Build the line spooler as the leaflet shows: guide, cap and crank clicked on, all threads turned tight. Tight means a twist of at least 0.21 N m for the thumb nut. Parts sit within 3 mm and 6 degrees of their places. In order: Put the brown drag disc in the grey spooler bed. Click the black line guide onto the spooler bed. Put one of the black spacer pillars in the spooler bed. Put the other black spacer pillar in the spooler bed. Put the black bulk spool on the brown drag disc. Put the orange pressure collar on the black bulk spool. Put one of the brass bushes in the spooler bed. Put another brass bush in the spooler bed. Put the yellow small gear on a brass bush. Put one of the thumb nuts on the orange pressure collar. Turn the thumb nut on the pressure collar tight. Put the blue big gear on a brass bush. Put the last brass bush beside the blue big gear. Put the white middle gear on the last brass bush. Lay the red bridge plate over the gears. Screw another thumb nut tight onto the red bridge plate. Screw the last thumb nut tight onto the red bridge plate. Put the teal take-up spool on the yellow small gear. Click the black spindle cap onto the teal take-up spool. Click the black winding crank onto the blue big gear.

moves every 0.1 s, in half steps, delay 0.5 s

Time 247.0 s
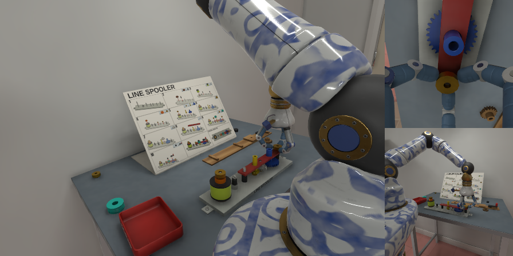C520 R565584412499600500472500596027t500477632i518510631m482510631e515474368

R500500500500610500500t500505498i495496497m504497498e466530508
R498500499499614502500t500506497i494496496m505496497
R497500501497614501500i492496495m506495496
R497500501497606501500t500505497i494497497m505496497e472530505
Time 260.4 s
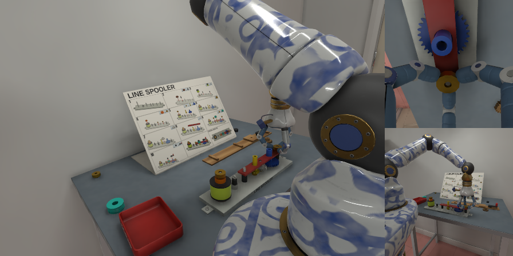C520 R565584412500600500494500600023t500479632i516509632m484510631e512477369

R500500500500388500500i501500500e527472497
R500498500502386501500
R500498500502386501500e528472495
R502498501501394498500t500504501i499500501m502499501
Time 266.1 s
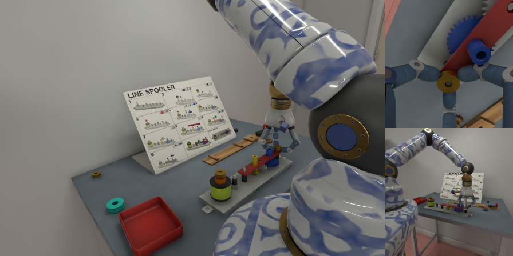C520 R565585411499600500429500570025t500479632i518510632m483511632e518472368

R500500500500606500500t500504498i494500498m503495498
R500500500499568502500t500501500i499500500m500497500e484520505
Rt500499500i502501501m498498500
R501500498500490500500t500498500m498498500
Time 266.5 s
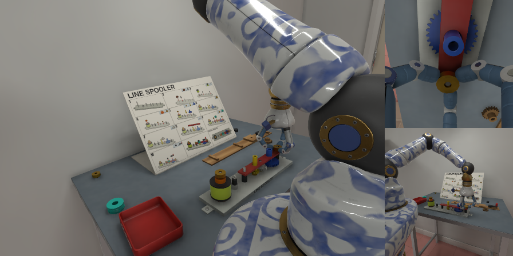C520 R565585412499600500484500599023t500479632i517507631m485512631e513476369

R501500498500472500500m498498500
R501500498500464500500i501501500
R500500500500462500500
R500500500500462500500m499499499
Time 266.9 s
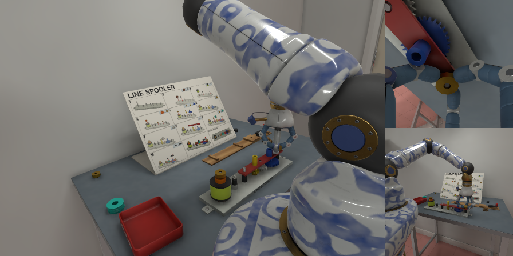C520 R565584412499600500543501590023t500479632i516506631m486515631e508481370

R500498500501456498500m500499499
R500498500503432499500t500501500m500499499e514484496
R500500500502404501500
R500500500500388500500
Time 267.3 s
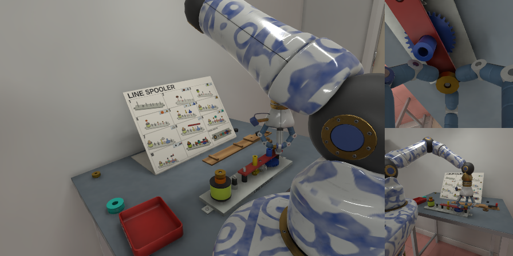C520 R565585412499600500524501597026t500477632i518507631m484514631e509480370

R500498500500394500500i498502502m499498502e526476494
R500498500500432500500t500502500i498501500m499498501
R499500502500482500500t500506498i493498497m504495498
R500500500500542500500t500509496i490494493m509494494
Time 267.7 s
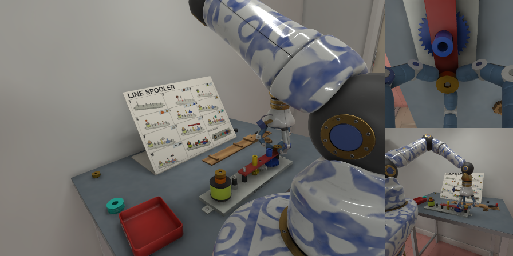C520 R565585412500600500482500598026t500477632i519508631m483513631e512477369

R500500500500588500500t500508496m508495495
R499500502498610499500t500506496i492496495m505496496e467530506
R500500500498614499500t500504498i494499497m502495498
R499500502500614500500m501493498e469532506
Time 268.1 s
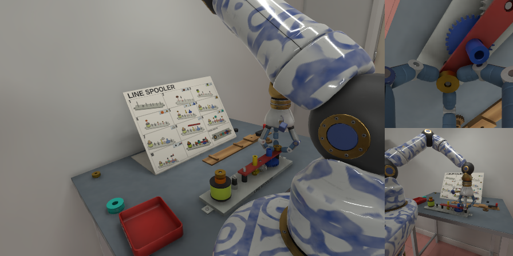C520 R565585411499600499429500570026t500478632i518509632m482511632e517473368

R500500500500606500500t500503498i496501498m502496498
R500500500500568500500t500501499i499500499m500497499
R500500500500528500500t500500499i502499501m500499500
Rt500499500i502501501m499499500
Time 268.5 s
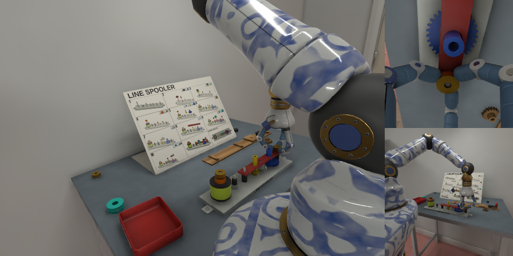C520 R565585411500600499483501599022t500480632i518505631m486513631e513476369

Rt500499500i502501501
Ri501501500
R501500498500494500500
R501498498500456500500e508492498
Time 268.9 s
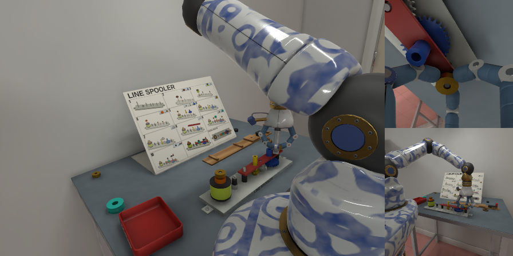C520 R565585412500600500543500590023t500479632i517505630m485514631e508481370

R500498500502412501500
R500498500502388501500m500499499e525472496
R500500500500386500500
R500500500500386500500
R499498502500394500500e529474493
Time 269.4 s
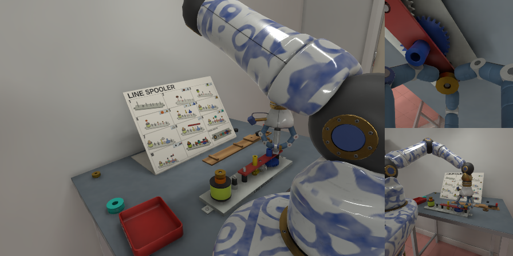C520 R565585412500600500542500591026t500478632i519506631m485514631e508481370

R500498500501434498500
R500500500501474498500
R500500500
hold
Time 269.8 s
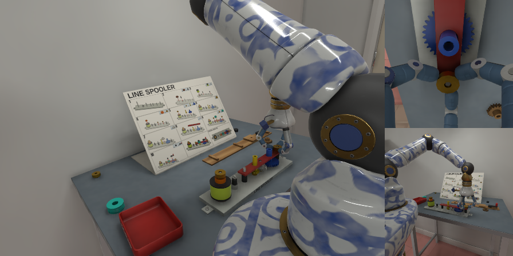C520 R565585412500600500472500596026t500478632i519506631m484513631e513476369

Rt500501500i499505501m496498502
Ri500504501m497498502
Ri500504501m499498502
Rm503497501
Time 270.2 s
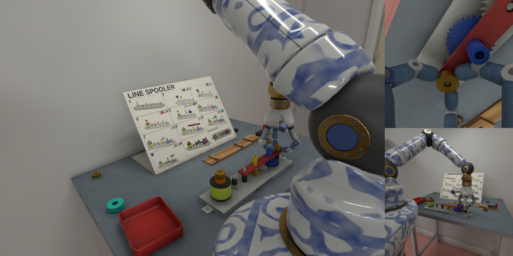C520 R565585412500600500428500570026t500477632i520506631m484513630e517472368

hold
Rm504497500
Rt500504498i496498498m504498497
Rt500509496i489494494m510494493
